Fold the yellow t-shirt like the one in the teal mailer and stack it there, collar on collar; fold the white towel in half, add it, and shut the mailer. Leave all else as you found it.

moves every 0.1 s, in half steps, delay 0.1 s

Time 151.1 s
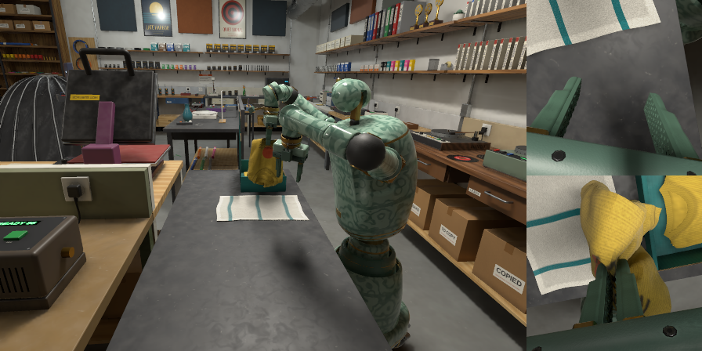C518 R507571576493600499490500600006e535524644 L524585500499598521591510461063e564542430

hold
hold
hold
hold
hold
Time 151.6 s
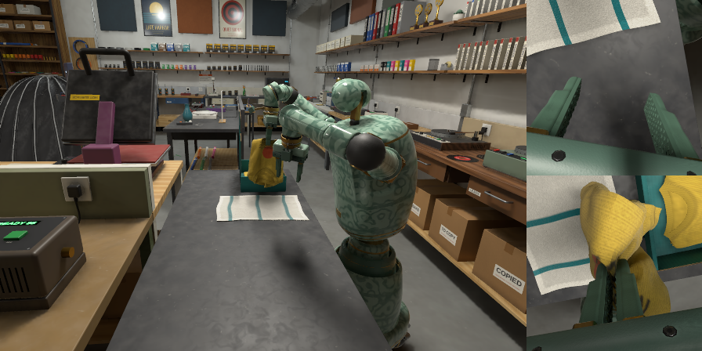C518 R507571576493600499490500600006e535524644 L524585500499598521591510461063e564542430

hold
hold
hold
hold
hold
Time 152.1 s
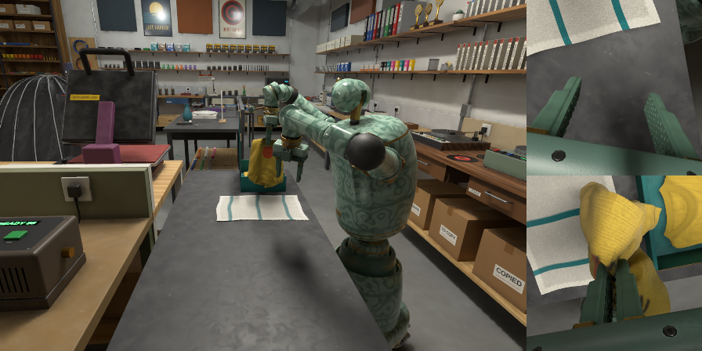C518 R507571576493600499490500600006e535524644 L524585500499598521591510461063e564542430

hold
hold
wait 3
R501508504502500499500
R502518509500500497500
R502522513500500497500
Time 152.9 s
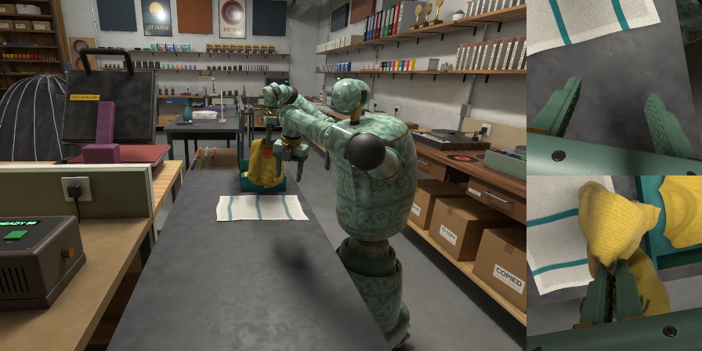C518 R507572577493600499490500600006e534524645 L524585500499598521591510461063e564542430

R501520514500500497500
R502520516502500496500
R500518517
R500516520500500497500
R499514521
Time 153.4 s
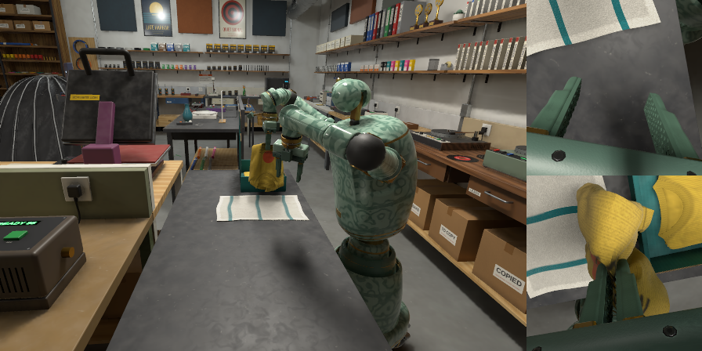C518 R507578581496600500490499600006e534527648 L524585500499598521591510461063e564542430

R498512524500500497500
R499510528500500497500
R499508531
R499508536500500497500
R498508537
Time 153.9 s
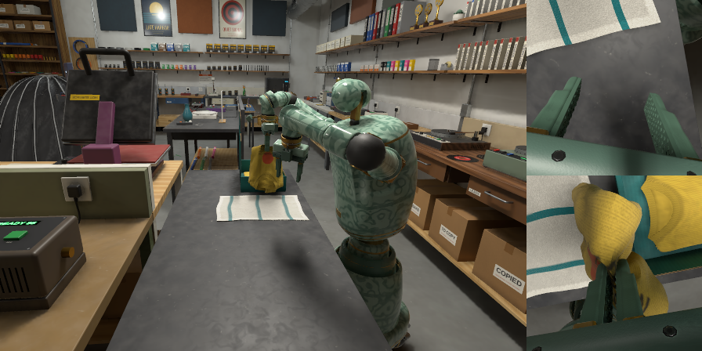C518 R506581588498600500490500600006e535531653 L524585500499598521591510461063e564542430

R496510538
R496510538502500499500
R497510540
R497510540502500499500
R498512537
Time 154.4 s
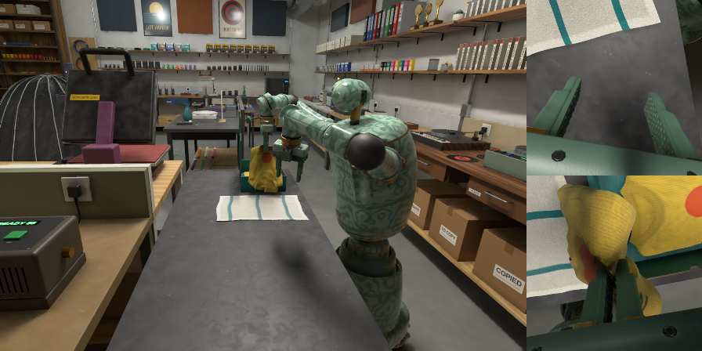C518 R505584598500600500490500600006e538535660 L524585500499598521591510461063e565542430

R497512535
R497514535
R498514537
R498514537
R498512534
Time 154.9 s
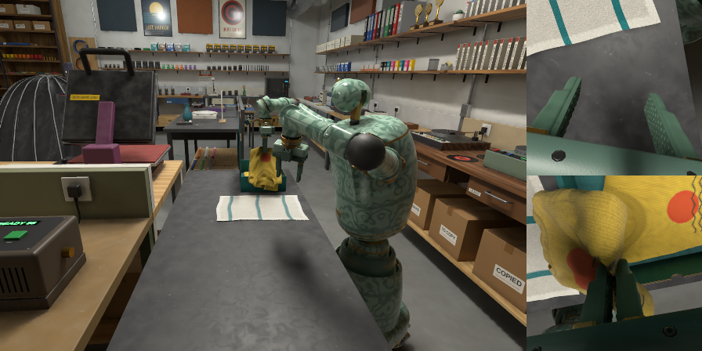C518 R504588607500600501490499600006e542540667 L524585500499598521591510461063e565542430

R497512532
R497514530
R497514530
R499512528
R498512527
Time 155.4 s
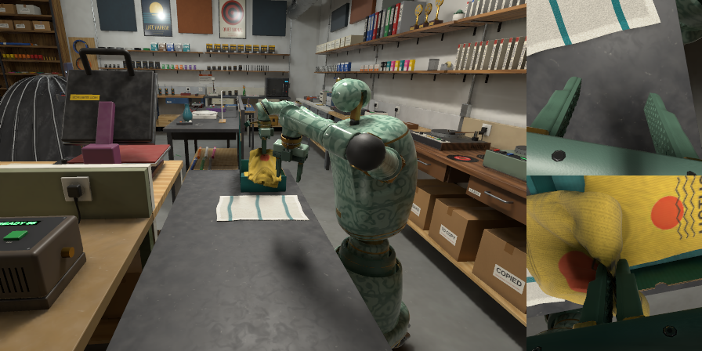C518 R503592615500600501490499600006e546544672 L524585500499598521591510461063e564542430

R499512526
R498512524
R500512523
R499512521
R499512521
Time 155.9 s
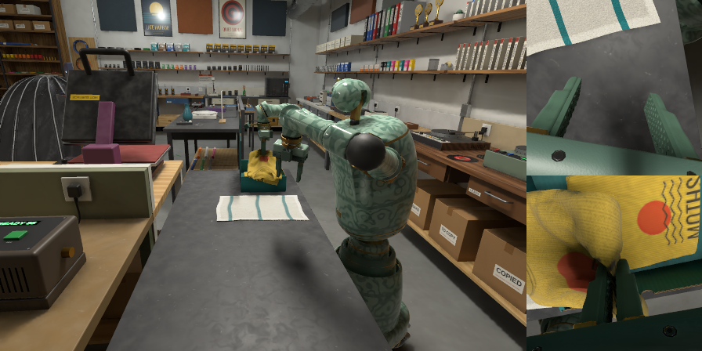C518 R502595622500600501491499600006e549548675 L524585500499598521591510461063e564542430

R499510518
R500506513
R501502504500500500500
hold
hold
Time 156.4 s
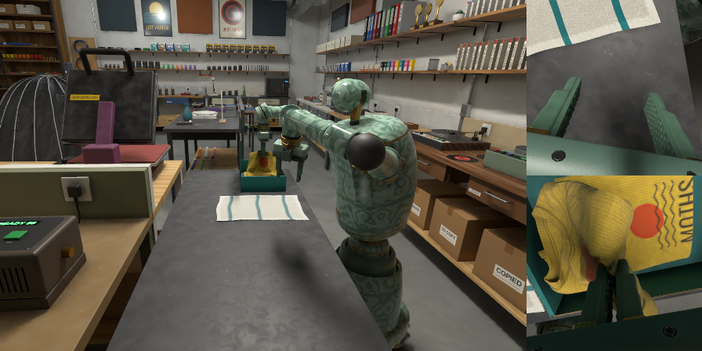C518 R502597625500600501491499600006e550550677 L524585500499598521591510461063e564542430

hold
hold
hold
hold
R500502507
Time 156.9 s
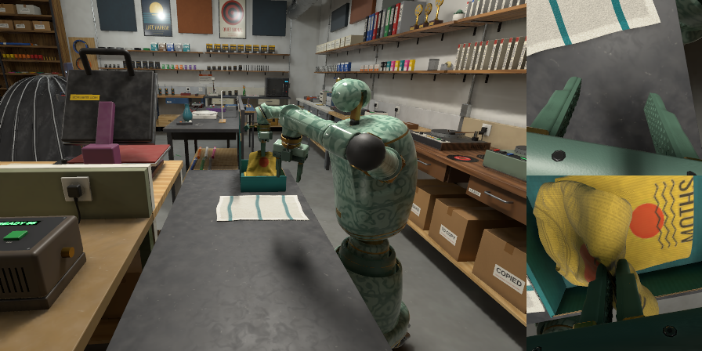C518 R502597625500600501491499600006e550550677 L524585500499598521591510461063e564542430

R499508516
R499512521499500498500
R499512521
R500512520
R500514523
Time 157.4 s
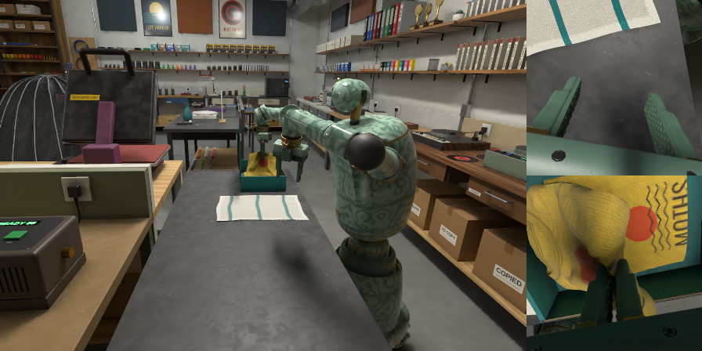C518 R502600629501600500490500600006e552552679 L524585500499598521591510461063e564542430

R500516523
R498518524
R499518526
R499520526498498501500
R499522526
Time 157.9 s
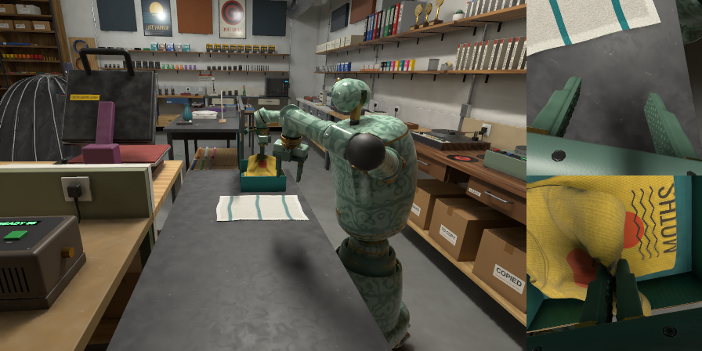C518 R501605635501600500490500600006e555556681 L524585500499598521591510461063e564542430

R499524528500500500500
R499522528
R499524526
R498524524
R500526523
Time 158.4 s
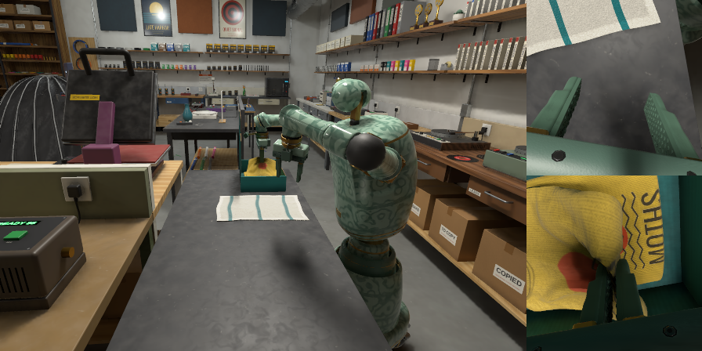C518 R500611642500600500490500600006e559560684 L524585500499598521591510461063e564542430

R499526518
R501524514
R500524510
R502524509
R502524506
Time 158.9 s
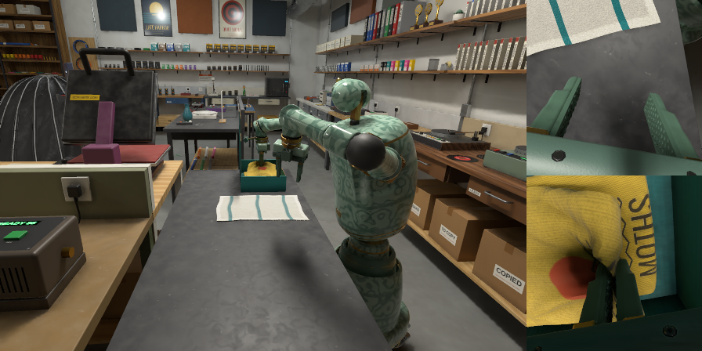C518 R500618646500600500490500600006e561563685 L524585500499598521591510461063e564542430

R501522504
R500522503
R500520503
R501514502
hold
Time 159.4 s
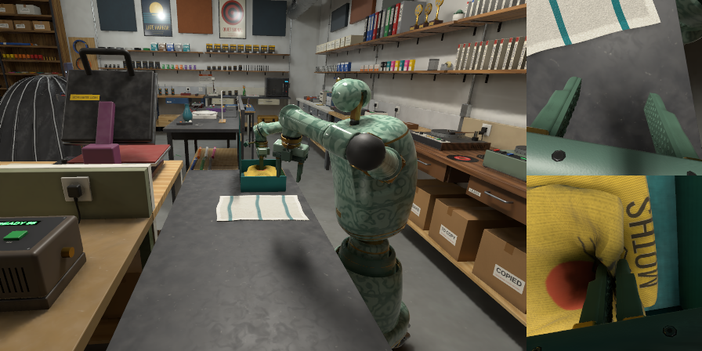C518 R500624647500600500490500600006e561564685 L524585500499598521591510461063e564542430

hold
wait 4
R500498500500500500510
R500496503500500500509
R499496506
R499496506500500500508
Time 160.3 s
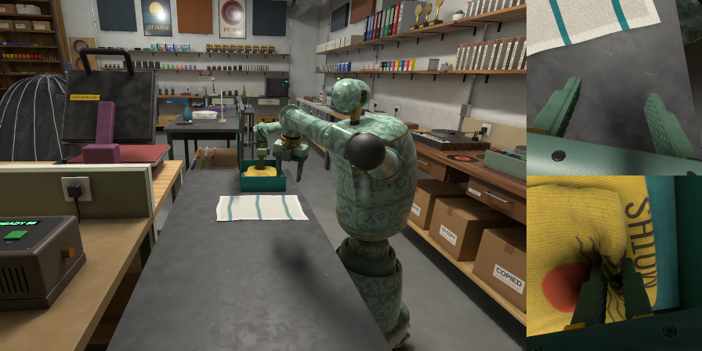C518 R500624648500600500490500600015e561564685 L524585500499598521591510461063e564542430

R499496506
R499494506500500500512
R500494510
R500494513500500500514
R500492513
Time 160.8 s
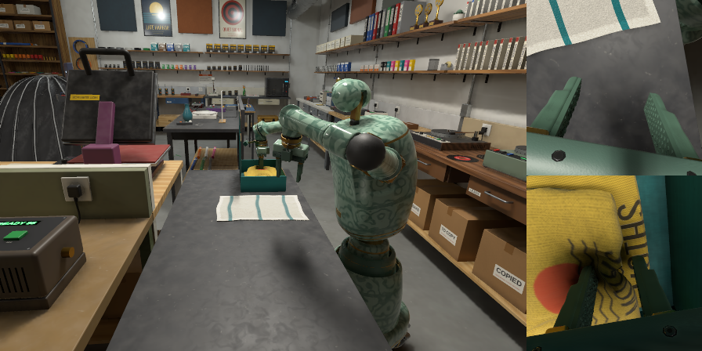C518 R500623650500600500490500600048e562564685 L524585500499598521591510461063e564542430

R500488510
R502474506
R504460502
R503444498
R506436495
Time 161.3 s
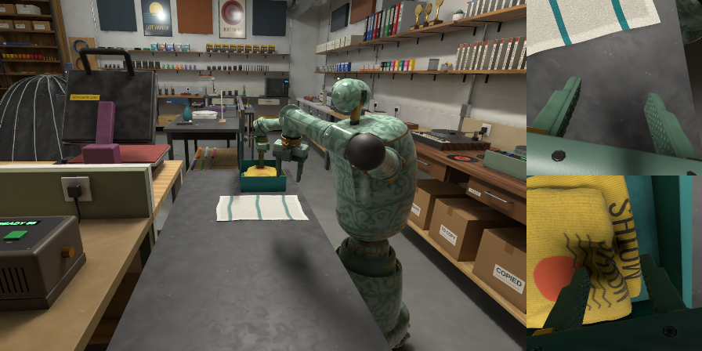C518 R500616652500600500490500600049e563564686 L524585500499598521591510461063e564542430

R509436488501498502500
R511444482501496502497
R515448474500494500500
R518450464499494498500
R519452456499494498500e488472491 Le502500499
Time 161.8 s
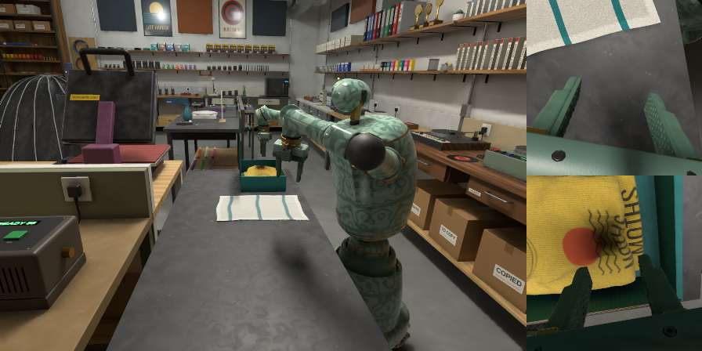C518 R503601647499600500487500599046e563560685 L524585500499598521591509461063e564542430

R523456450502494499500
R525460446
R528464444500496500497
R527466442
R527468442499496498500
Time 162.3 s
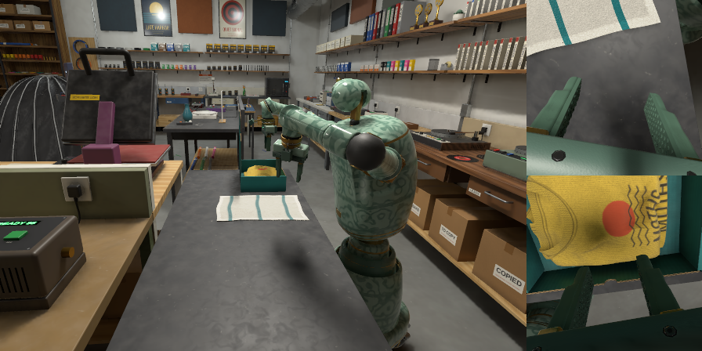C518 R509591633500600500483500599043e559553683 L524585500499598521591509461063e564542430

R525470441499496498500
R523474445500496500500
R516482465
hold
hold
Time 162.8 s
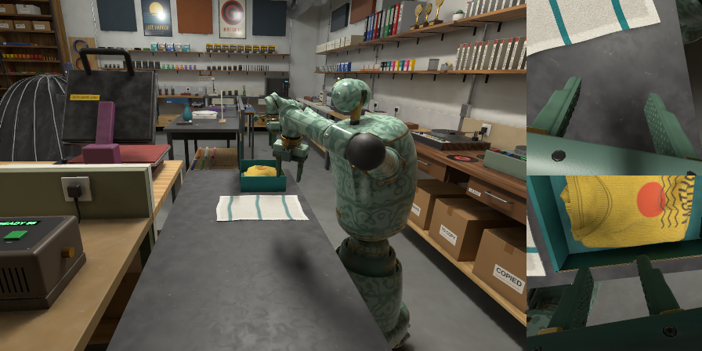C518 R514585621500600501480499598043e554546678 L524585500499598521591510461063e564542430

hold
hold
hold
R503500480500490500500 L498502504499496498500
R503500460500480500500 L493508508497494500500
R504500449499476498500 L490510510497492500500
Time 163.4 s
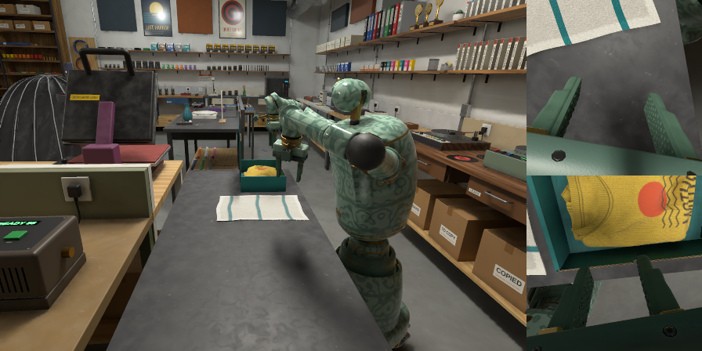C518 R514585620500600500478500598043e553546678 L524585501499598521592509462063e564542430

R503502450499476498500 L490510510497492500497
R503502450498474501500 L491510512496492498500
R501504449498472501500 L491514512494492499500
R500506447498470501500 L490514513494490499500
R499508446499470498500 L488516514496490498500
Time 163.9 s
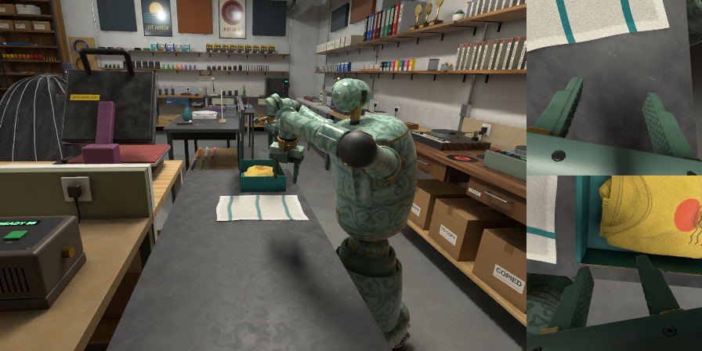C518 R514585607500600500456500590043e545543671 L521588503499599517594507468060e560541433

R497508447500468500500 L486518515496488498500
R497510447498466501500 L486520515494488499496
R497512450498464501500 L485518516494488499500
R494512452499464498500 L485520516494488499497
R492514456499464498500 L483522518496488498500
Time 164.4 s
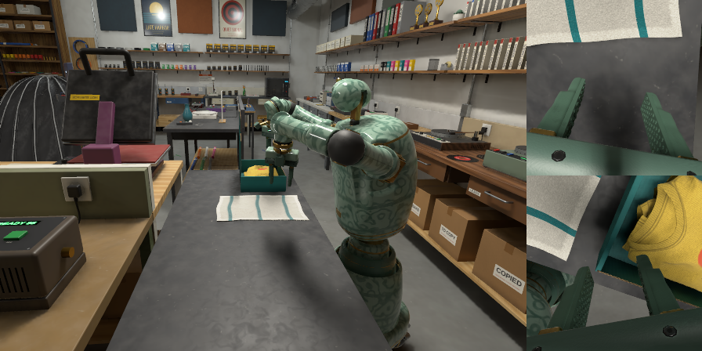C518 R513588593500600500432500573043e535542661 L517593507499599512597504478056e554541438

R491516459498462501500 L483524518496488498500
R491520464498464501500 L483526518494488499500
R489522468500466500500 L482526519496488501497
R487526470500468500500 L482528519496490501500
R485530471498468501500 L482528519497490500500
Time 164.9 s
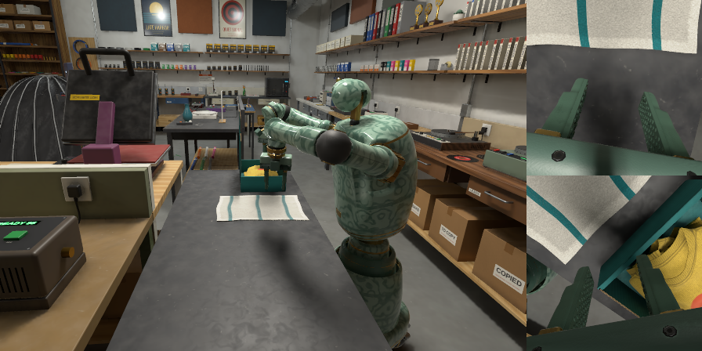C518 R511593583501600500412501547043e527546652 L512600512499600507599502489051e547543444

R485534474498470501500 L483528518497490500500
R483536475500472500500 L483528518497490500500
R482538476500472500500 L482528516496490501500
R480540480500474500500 L484528515496490501496
R481540484498476501500 L484526515497492500500
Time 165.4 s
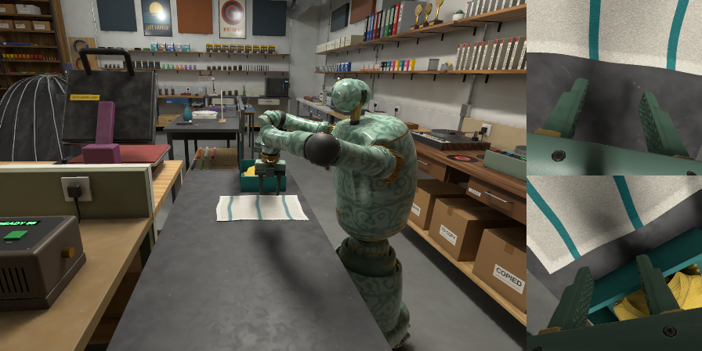C518 R506602576501600500402501522043e521554646 L507607516499600504600501498051e541546451

R482538486498476501500 L486524515497492500500
R484538489498478501500 L485524514497492500500
R484536492500478500503 L487524512497492500500
R482536493500480500500 L488524514497494500500
R482534493500482500500 L488520511498494501500
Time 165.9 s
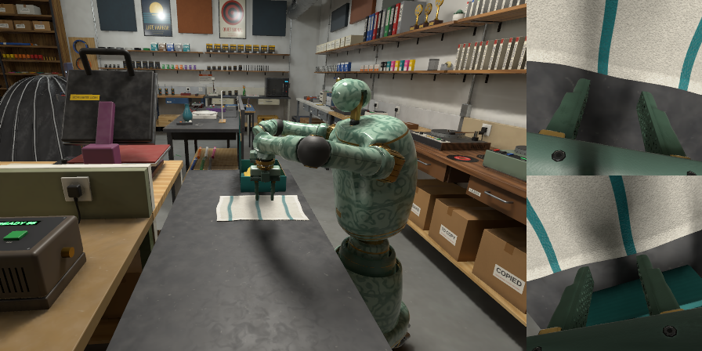C518 R501612573501600499400501501046e518564642 L503614520500600501600500505047e537549457

R490520497500488503500 L493512508
R497506500
hold
hold
hold
